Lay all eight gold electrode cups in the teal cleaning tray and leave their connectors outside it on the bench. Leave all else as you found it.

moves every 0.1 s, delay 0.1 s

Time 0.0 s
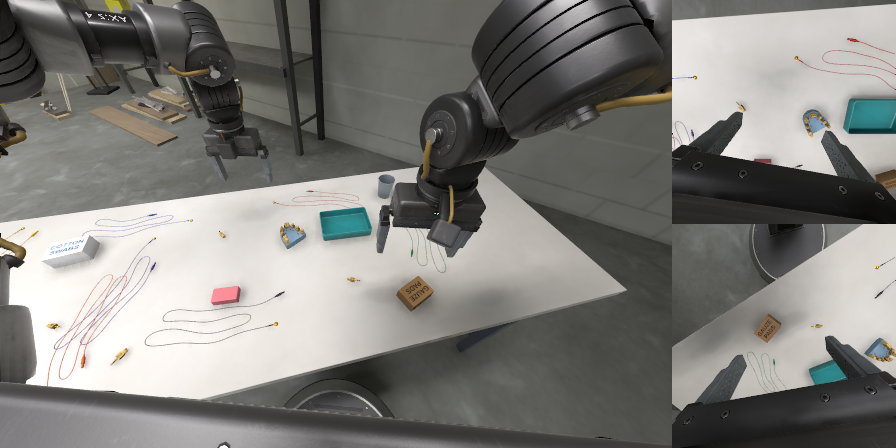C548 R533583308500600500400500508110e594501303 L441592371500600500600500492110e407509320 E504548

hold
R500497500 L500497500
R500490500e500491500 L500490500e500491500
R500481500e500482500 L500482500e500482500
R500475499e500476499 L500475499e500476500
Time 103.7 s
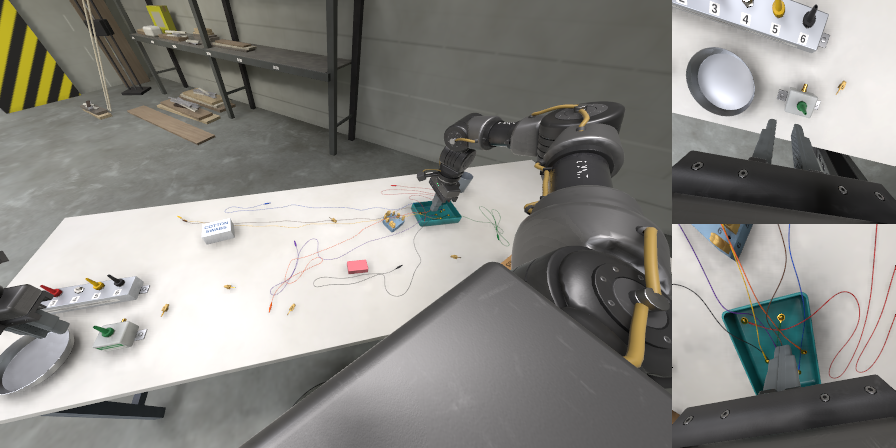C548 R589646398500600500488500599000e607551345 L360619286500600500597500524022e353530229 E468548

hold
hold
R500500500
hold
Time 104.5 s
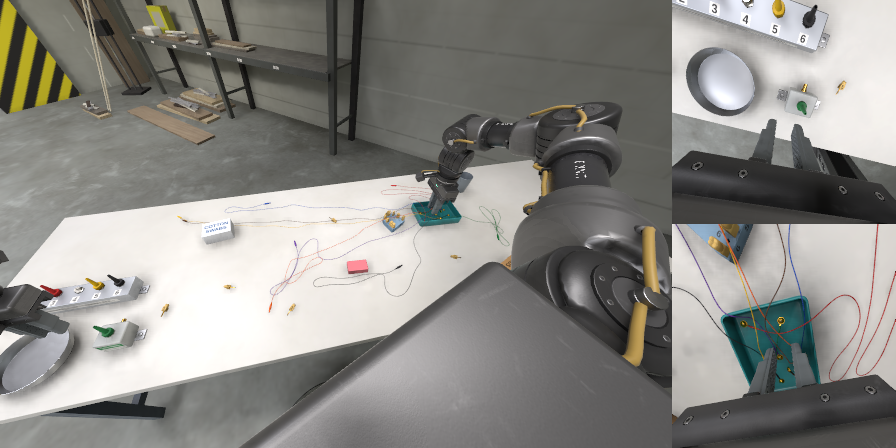C548 R589647398500600500488500599022e606551346 L360619286500600500597500524022e353530229 E468548

hold
hold
hold
hold
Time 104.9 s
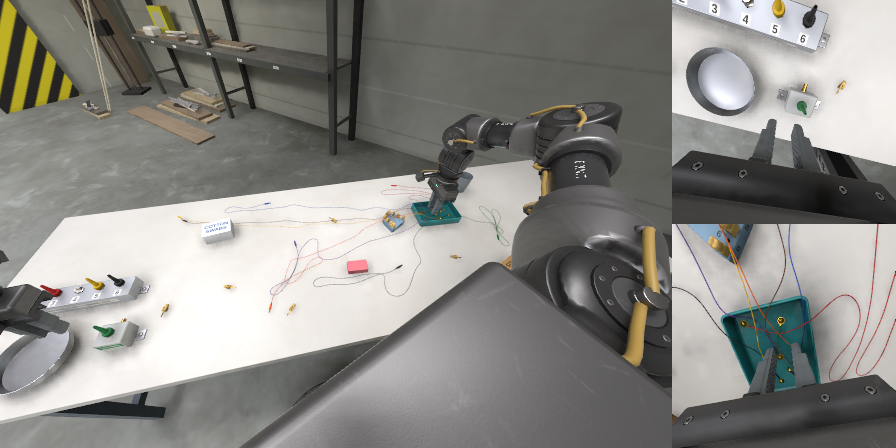C548 R589647398500600500488500599022e606551346 L360619286500600500597500524022e353530229 E468548

hold
hold
hold
hold
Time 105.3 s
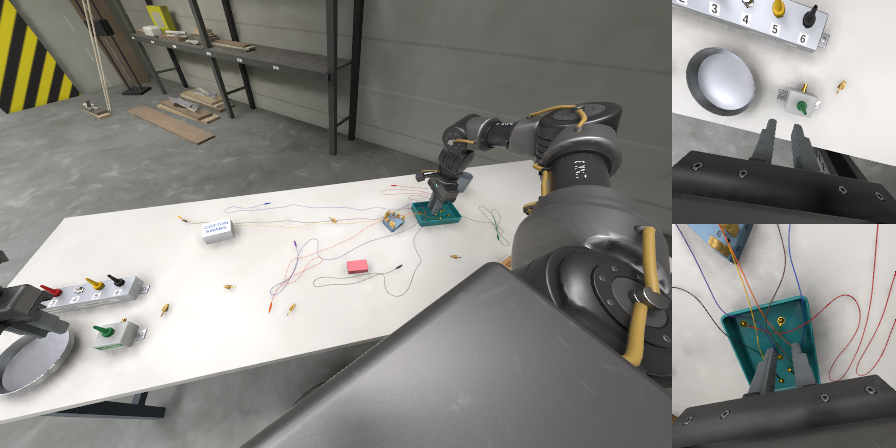C548 R589647398500600500488500599022e606551346 L360619286500600500597500524022e353530229 E468548

hold
R500486500 L500500500500500500540
R500470500 L500500500500500500540
R499454499 L500500500500500500540
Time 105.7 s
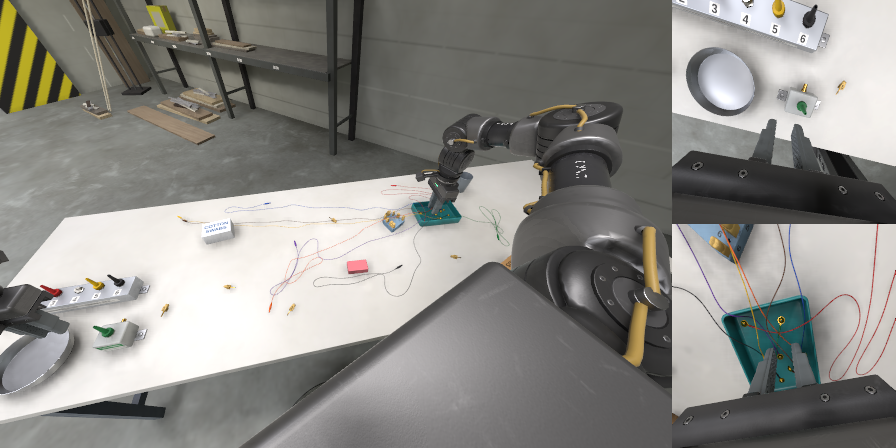C548 R589645398500600500488500599022e607550345 L360619286500600500597500524022e353530229 E468548

R498447497500500500540 L500500499500500500540
R496445494500500499540 L500500499500500500540
R494448492499500499540 L500500500500500500540
R492454491499500500540 L500500500500500500540
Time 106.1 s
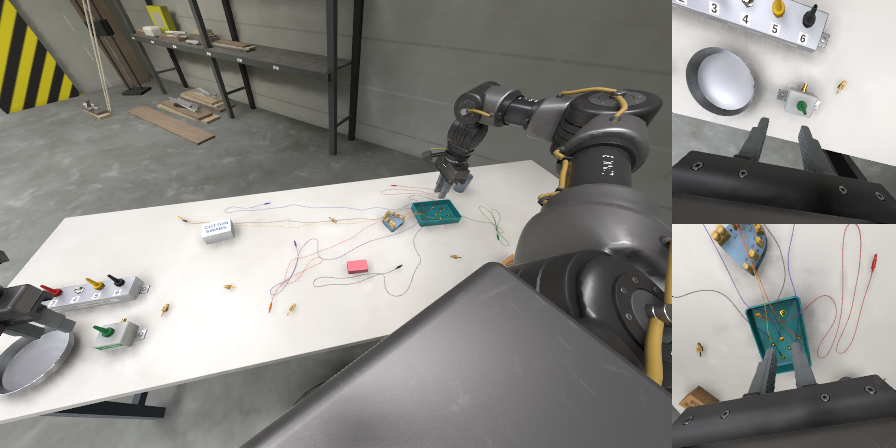C548 R588625397500600501488499599022e610544342 L360619286500600500597500524050e353530229 E468548

R492462491499500500540 L500500500500500500540
R495476492500501499540 L500500499500500500532
R499490496500501499540 L500499500
R501499499499500500540
